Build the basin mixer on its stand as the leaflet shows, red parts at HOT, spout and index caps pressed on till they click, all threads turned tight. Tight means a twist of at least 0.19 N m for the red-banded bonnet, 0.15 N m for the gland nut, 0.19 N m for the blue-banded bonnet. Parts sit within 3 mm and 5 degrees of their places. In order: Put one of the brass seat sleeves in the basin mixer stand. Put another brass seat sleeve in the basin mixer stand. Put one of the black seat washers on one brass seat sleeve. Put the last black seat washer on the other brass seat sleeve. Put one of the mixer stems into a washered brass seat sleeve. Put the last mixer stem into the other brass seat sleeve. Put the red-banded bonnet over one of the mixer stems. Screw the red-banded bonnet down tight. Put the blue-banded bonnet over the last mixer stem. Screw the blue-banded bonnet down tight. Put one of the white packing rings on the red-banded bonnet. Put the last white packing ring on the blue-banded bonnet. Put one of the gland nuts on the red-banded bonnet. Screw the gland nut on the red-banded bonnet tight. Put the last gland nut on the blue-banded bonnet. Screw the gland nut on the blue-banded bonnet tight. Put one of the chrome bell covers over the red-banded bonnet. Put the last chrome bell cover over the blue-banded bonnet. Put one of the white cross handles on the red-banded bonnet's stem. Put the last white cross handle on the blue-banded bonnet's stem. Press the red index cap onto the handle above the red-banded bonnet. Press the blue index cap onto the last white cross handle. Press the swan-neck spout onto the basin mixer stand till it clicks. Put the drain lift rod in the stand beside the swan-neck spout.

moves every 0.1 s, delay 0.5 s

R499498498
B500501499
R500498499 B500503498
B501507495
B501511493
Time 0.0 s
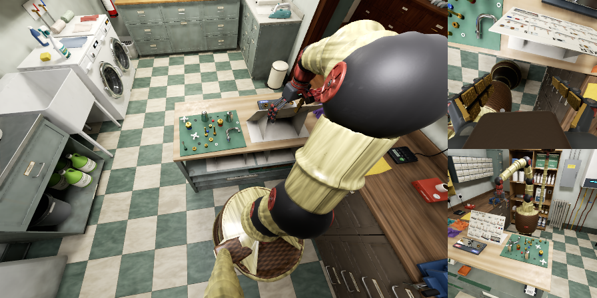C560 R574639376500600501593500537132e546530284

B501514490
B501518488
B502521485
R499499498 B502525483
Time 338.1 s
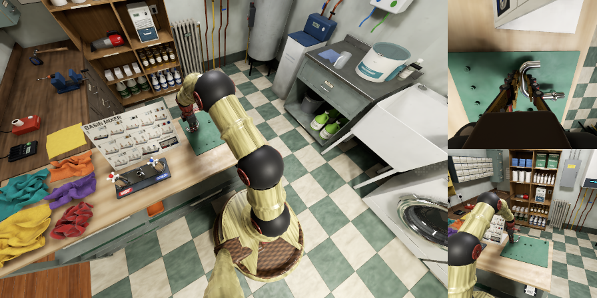C560 R450700406500599511447491584019e496569329

R528461472498480466500
R528462470496482465500
R528463469494484463500
R528464468493486463500
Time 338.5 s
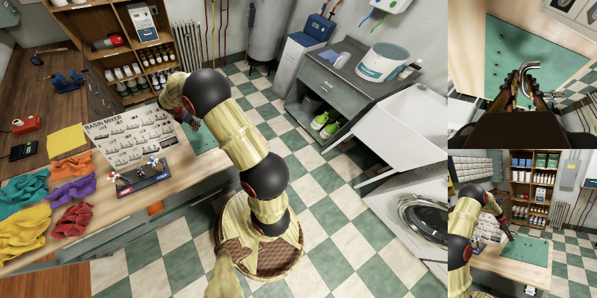C560 R459682397534590526421513559019e493559317

R529465467491488463500
R530465467489491462500
R530466467488494462500
R527469469489496464500
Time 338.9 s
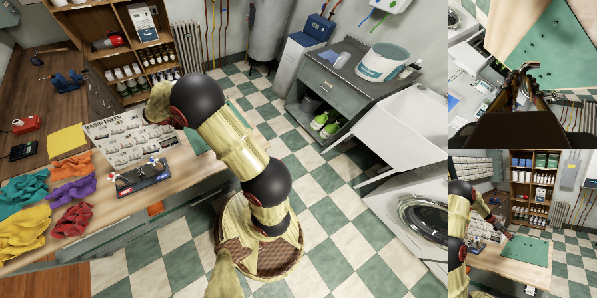C560 R470666384564567538423555534019e489555307

R521476475491499472500
R514483483494501481500
R508491492497501490500
R504496497
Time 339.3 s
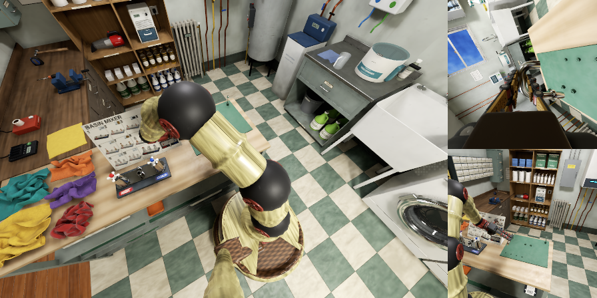C560 R482652371585531543460591511019e485555300

hold
hold
hold
hold
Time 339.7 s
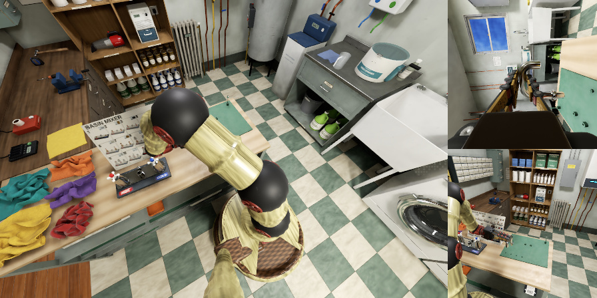C560 R489643361590505543495600499019e482556299

B500502500
B500506500
B499512500
B498518500
B497524500
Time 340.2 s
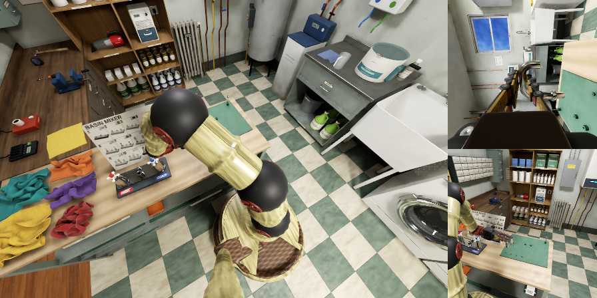C560 R490643361590504543496600498019e481557299

B497530500
B497536500
B496541501
B495545501
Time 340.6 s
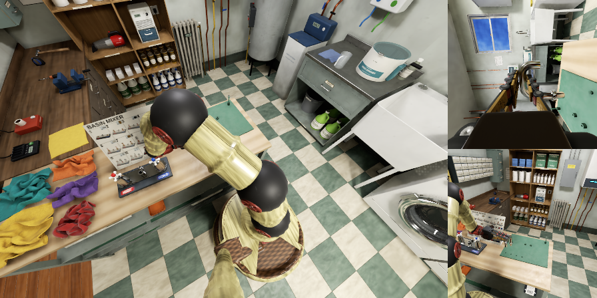C560 R489643361590504543496600498019e481557298

B495549500
B495553500
B495555501
B495556501
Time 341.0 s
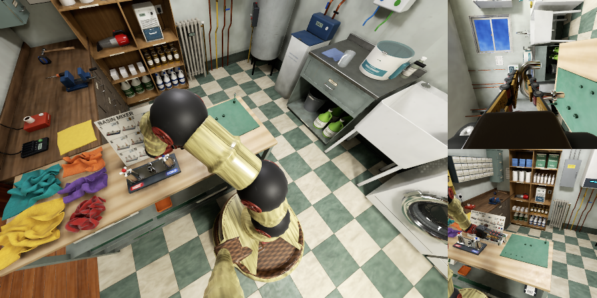C560 R489643361590504543496600498019e480557298

B495557500
B494558500
B494558501
B495556501
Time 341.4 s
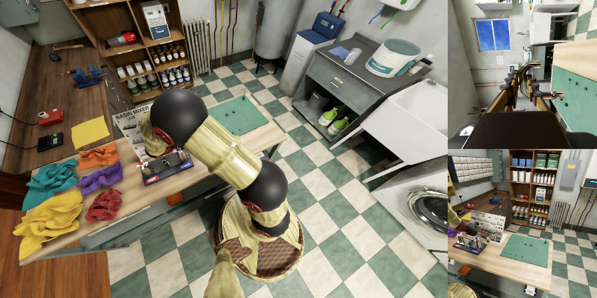C560 R489643361590504543496600498019e483557300

B495554500
B495552500
B495548501
B496544501
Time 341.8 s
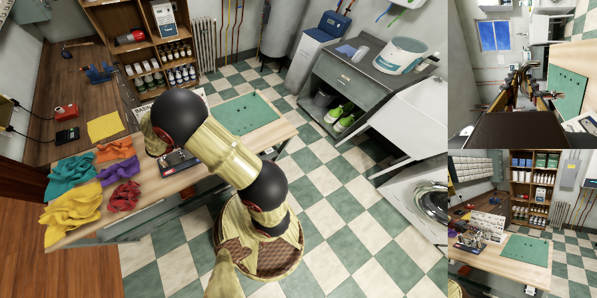C560 R490643361590504543496600498019e484557300

B496540500
B496535500
B497530500
B498524500
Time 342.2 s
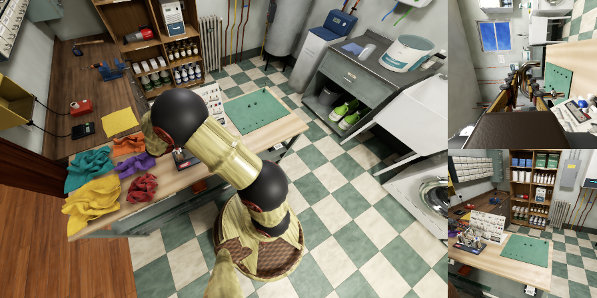C560 R490643361590504543496600498019e484557300

B499517500
B499511500
hold
hold
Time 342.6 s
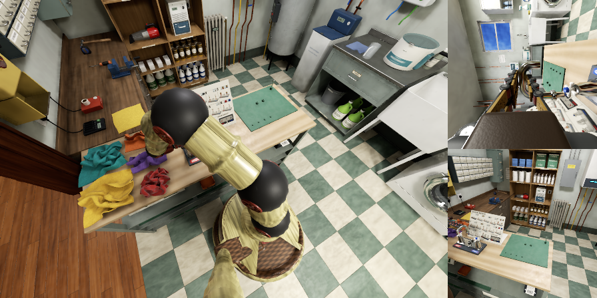C560 R490643361590504543496600498019e484557300

hold
hold
hold
hold
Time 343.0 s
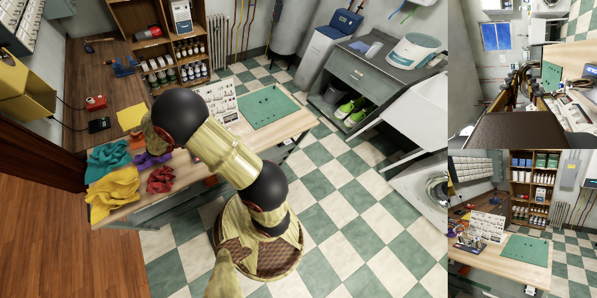C560 R491643361590504543496600498019e483556299

hold
hold
R497505503
R491513507
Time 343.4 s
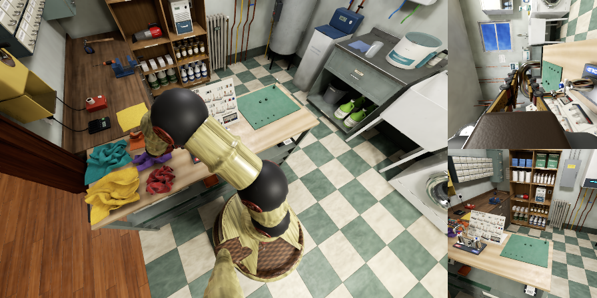C560 R490643361590504543496600498019e481557298

R487522509
R488529509
R494533505
R500533501
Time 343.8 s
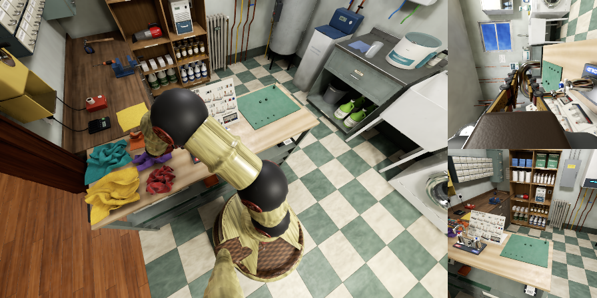C560 R490643361590504543496600498019e481557299

R502526499
R502516499
R502506499
hold
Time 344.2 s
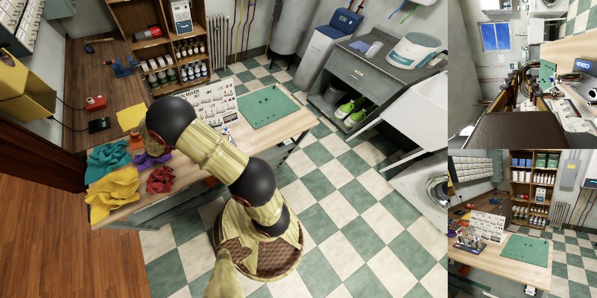C560 R484655365591504542496600499019e474565303

hold
R502508499500501500500
R502516500
R502516500501501500500
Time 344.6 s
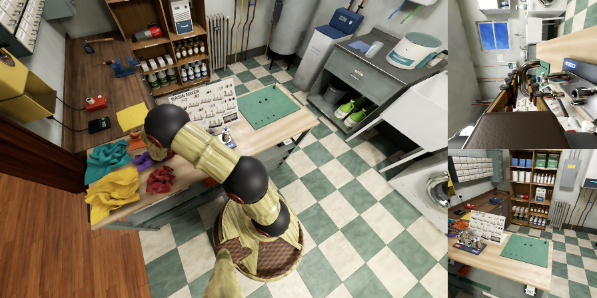C560 R484665365590504543496600499019e469573306

R502511499
R502508499
R502507499
R502507499
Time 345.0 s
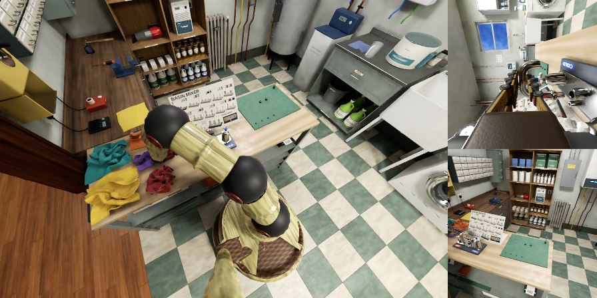C560 R484668365591504542496600498019e468575307

R501508499
R501508500
R501507500
R502503499
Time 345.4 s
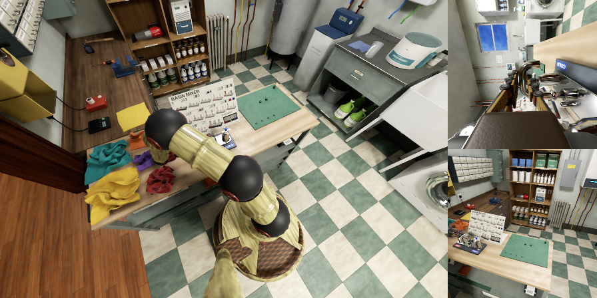C560 R484674365591504541496600499019e466580309

R502500499
hold
hold
R501501500
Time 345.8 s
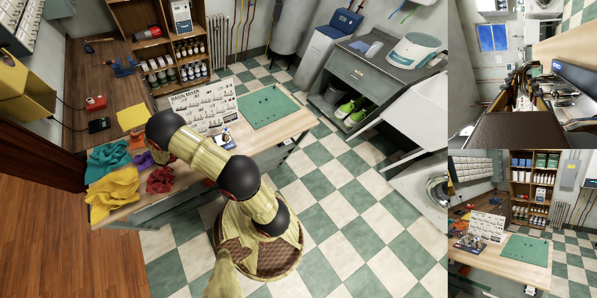C560 R484678365591504541496600499019e464583310

R501503500
R501504500
R501505500
R501505501
R502505500
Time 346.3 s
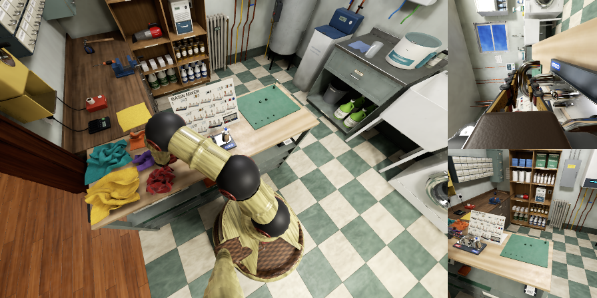C560 R484679365591504541496600500019e464584310

hold
hold
R502501499
R502498499
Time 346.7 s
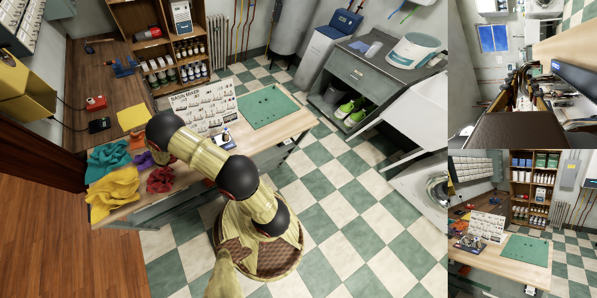C560 R484679366591503541497600501019e463585311

R502497499
hold
hold
hold
R502498499500500501512
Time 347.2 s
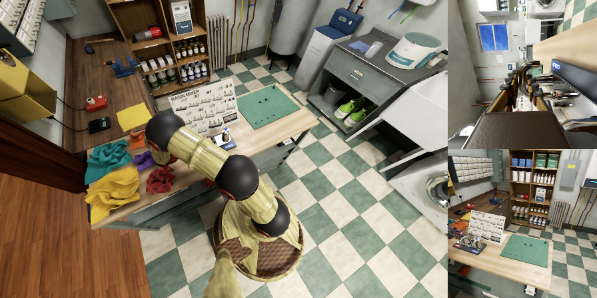C560 R484679366591503541497600499019e463585311

hold
hold
hold
hold
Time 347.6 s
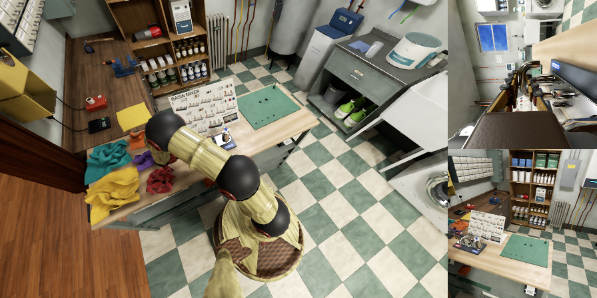C560 R484679365591504541497600499019e464584310

hold
hold
hold
hold
R494498496
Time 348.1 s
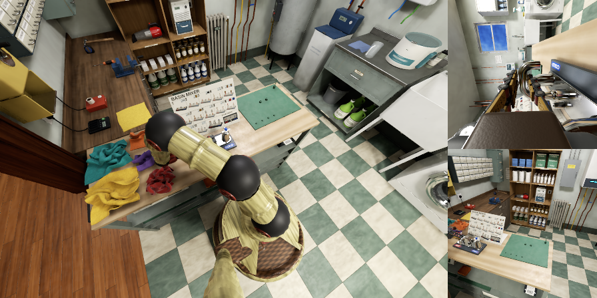C560 R484678365591504541496600499031e464584310

R487497492
R482495491
R482491492
R486479497
R491466503
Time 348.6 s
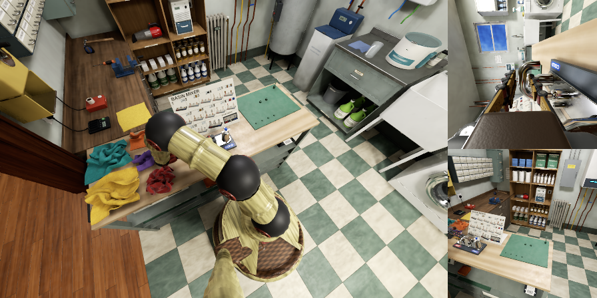C560 R484679365591504541496600499031e464584310

R495457508
R498456509
R499465507
R500477505
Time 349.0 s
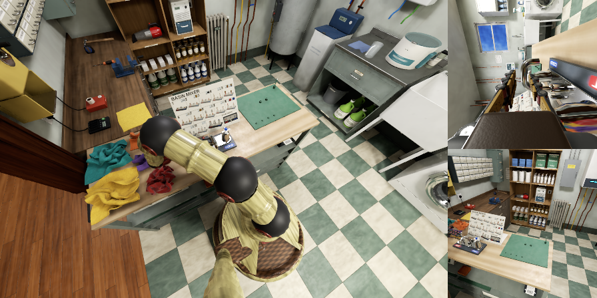C560 R476676362591504541496600499031e461584307

R500489502
R501496500
hold
hold
